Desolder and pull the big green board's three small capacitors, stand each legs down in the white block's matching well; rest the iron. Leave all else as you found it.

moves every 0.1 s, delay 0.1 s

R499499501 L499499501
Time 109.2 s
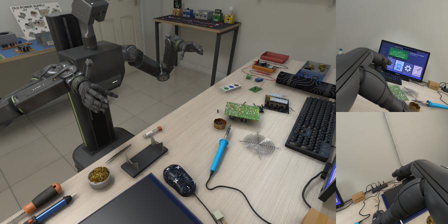C535 R452584387592535483495468405081t513490603i518589604m503590605r489590602l476588586e348600385 L526585495503534406410542512080t513510603i518411604m503411605r489410602l476412586e487645575

R499498501 L499498501
R499494501e500495500 L499494501e500495500
R499488500e500489500 L499488500e500489500
R499481500e500481500 L499481500e499481500
R499475500e500475500 L499474500e500475500
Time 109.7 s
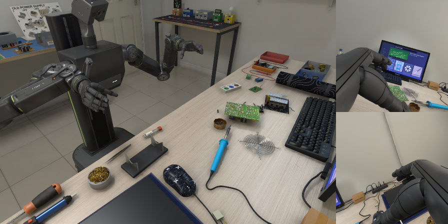C535 R452582387592535483495468405081t513490603i518589604m503590605r489590602l476588586e349599384 L526584495503534406410542512080t513510603i518411604m503411605r489410602l476412586e487643575

R499469501e501471500 L499468501e502469500
R499464501e502469499 L499464501e504466500
R500464501e502469499 L500465501e504466500
R500466500e502470499 L500467501e503468500
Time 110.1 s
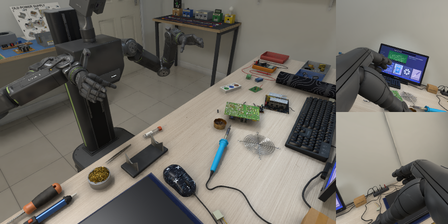C535 R452573387592535483495468405081t513490603i518589604m503590605r489590602l476588586e349591384 L525575495503534406410542512080t513510603i518411604m503411605r489410602l476412586e488634576

R499471500e501472500 L499471500e500471500
R499472500e500472500 L499471500e499472500
R499470501e500470500 L499469500e500470500
R499468501e501469500 L499469501e500469500
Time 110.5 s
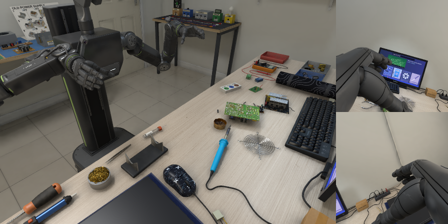C535 R452562387592535483495468405081t513490603i518589604m503590605r489590602l476588586e349579384 L526563495503534406410542512080t513510603i518411604m503411605r489410602l476412586e489622576

R499468501e501470500 L499469501e501470500
R499471501e500472500 L499471501e500472500
R499471500e500472500 L499471501e500472500
R499472500e500472500 L499472500e500472500
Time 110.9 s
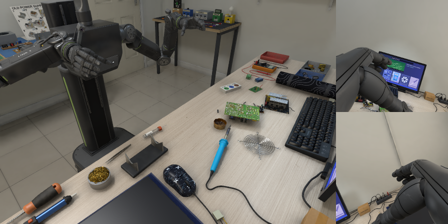C535 R452553387592535483495468405081t513490603i518589604m503590605r489590602l476588586e349569384 L526554495503534406410542512080t513510603i518411604m503411605r489410602l476412586e489613576

R499472500e500472500 L499472500e500473500
R499473501e500473500 L499473500e499474500
R499472501e500472500 L499472501e499473500
R499472501e500472500 L499472501e499472500
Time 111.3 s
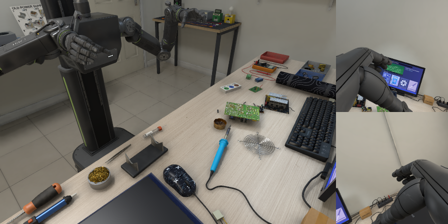C535 R452544387592535483495468405081t513490603i518589604m503590605r489590602l476588586e349561384 L526545495503534406410542512080t513510603i518411604m503411605r489410602l476412586e489604576

R499471501e500472500 L499471501e500472500
R499473501e500473500 L499473501e499474499
R499477501e499474501 L499477501e496477499
R499484500e498480501 L499484501e496484499
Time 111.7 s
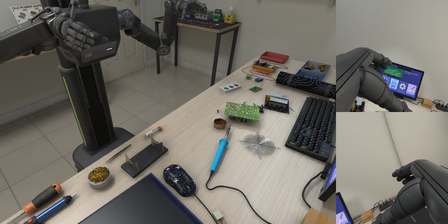C535 R452535387592535483495468405081t513490603i518589604m503590605r489590602l476588586e349552384 L526537495503534406410542512080t513510603i518411604m503411605r489410602l476412586e488596575

R499491500 Le497490500
hold
hold
hold
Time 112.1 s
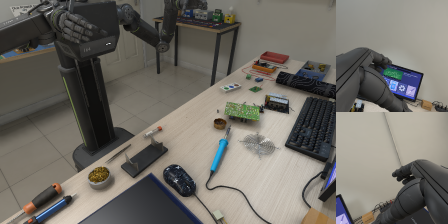C535 R452532387592535483495468405081t513490603i518589604m503590605r489590602l476588586e348549385 L526534495503534406410542512080t513510603i518411604m503411605r489410602l476412586e487594575

hold
R499499501
R504505501501499502500
R516520500504497507500e513503496
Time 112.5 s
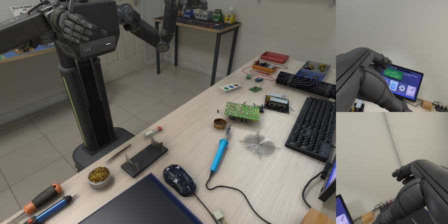C535 R452532387592535483495468405081t513490603i518589604m503590605r489590602l476588586e348549385 L526534495503534406410542512080t513510603i518411604m503411605r489410602l476412586e487593576

R533542501507494516500e529504493 L499499500
R550566505510490525500e544502491
R561589513511487533500e556501490
R563608522510484540500e567498493
